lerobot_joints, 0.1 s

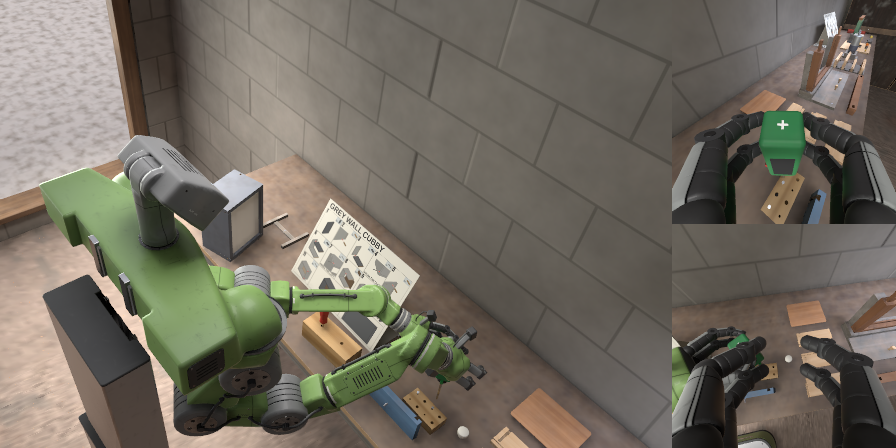R joints 30 -35 96 64 44 -98 103, 551 -401 1187, 69 -12 -71, -17 -99 0, 37, tips 18 -27 147, 18 26 147, -18 27 147, -18 -26 147. L joints -37 21 48 22 49 -41 57, 616 -326 1079, 43 -78 -45, -87 -49 1, 35, tips 19 24 146, 18 -27 146, -18 -26 146, -18 25 146. Torso joints 827. Base. Camera -278 -740 2340, 53 52 -67, 75 -66 8
{"right_j1.pos": 30.1, "right_j2.pos": -35.0, "right_j3.pos": 95.7, "right_j4.pos": 63.8, "right_j5.pos": 44.1, "right_j6.pos": -98.1, "right_j7.pos": 103.2, "right_grip.pos": 30, "right_thumb_x.pos": 18.3, "right_thumb_y.pos": -26.8, "right_thumb_z.pos": 146.6, "right_index_x.pos": 18.4, "right_index_y.pos": 26.4, "right_index_z.pos": 146.6, "right_middle_x.pos": -18.4, "right_middle_y.pos": 26.6, "right_middle_z.pos": 146.8, "right_ring_x.pos": -18.4, "right_ring_y.pos": -26.5, "right_ring_z.pos": 146.6, "left_j1.pos": -37.4, "left_j2.pos": 20.8, "left_j3.pos": 47.6, "left_j4.pos": 22.0, "left_j5.pos": 49.2, "left_j6.pos": -40.7, "left_j7.pos": 57.0, "left_grip.pos": 27, "left_thumb_x.pos": 18.8, "left_thumb_y.pos": 24.1, "left_thumb_z.pos": 145.8, "left_index_x.pos": 18.4, "left_index_y.pos": -26.6, "left_index_z.pos": 146.0, "left_middle_x.pos": -18.4, "left_middle_y.pos": -26.0, "left_middle_z.pos": 146.1, "left_ring_x.pos": -18.4, "left_ring_y.pos": 24.8, "left_ring_z.pos": 145.9, "t1.pos": 826.7, "forward.pos": 0.0, "left.pos": 0.0, "turn_left.pos": 0.0}

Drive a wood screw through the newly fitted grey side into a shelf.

{"right_j1.pos": 30.0, "right_j2.pos": -35.3, "right_j3.pos": 95.9, "right_j4.pos": 64.1, "right_j5.pos": 44.1, "right_j6.pos": -98.1, "right_j7.pos": 103.3, "right_grip.pos": 30, "right_thumb_x.pos": 18.3, "right_thumb_y.pos": -27.1, "right_thumb_z.pos": 146.6, "right_index_x.pos": 18.4, "right_index_y.pos": 26.2, "right_index_z.pos": 146.7, "right_middle_x.pos": -18.4, "right_middle_y.pos": 26.9, "right_middle_z.pos": 146.8, "right_ring_x.pos": -18.4, "right_ring_y.pos": -27.0, "right_ring_z.pos": 146.7, "left_j1.pos": -38.1, "left_j2.pos": 22.3, "left_j3.pos": 43.4, "left_j4.pos": 21.8, "left_j5.pos": 49.8, "left_j6.pos": -37.9, "left_j7.pos": 53.6, "left_grip.pos": 16, "left_thumb_x.pos": 18.6, "left_thumb_y.pos": -12.4, "left_thumb_z.pos": 126.2, "left_index_x.pos": 18.4, "left_index_y.pos": 24.4, "left_index_z.pos": 114.4, "left_middle_x.pos": -18.4, "left_middle_y.pos": 24.9, "left_middle_z.pos": 114.0, "left_ring_x.pos": -18.4, "left_ring_y.pos": -24.7, "left_ring_z.pos": 115.1, "t1.pos": 826.9, "forward.pos": -0.1, "left.pos": 0.0, "turn_left.pos": 0.0}
